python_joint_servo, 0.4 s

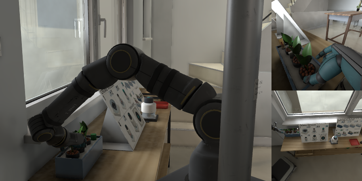R joints -20 56 11 79 113 -77 13, 572 70 109, 64 -29 -71, -41 -91 0, 38, tips 13 5 105, 13 74 106, 5 36 62. Torso joints 501. Base. Camera -273 598 487, 70 -69 -18, -70 -71 0
arm.servo_j([-0.349, 0.973, 0.194, 1.374, 1.974, -1.347, 0.228])
arm.gripper.move(0.038)
arm.move_thumb(0.013, 0.005, 0.105)
arm.move_index(0.013, 0.074, 0.106)
arm.move_middle(0.005, 0.036, 0.062)
torso.move(0.501)
base.move(0.000, 0.000, 0.000)

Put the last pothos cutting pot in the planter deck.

arm.servo_j([-0.336, 0.514, 0.232, 1.932, 1.909, -1.254, 0.327])
arm.move_thumb(0.013, 0.004, 0.105)
arm.move_middle(0.005, 0.037, 0.062)
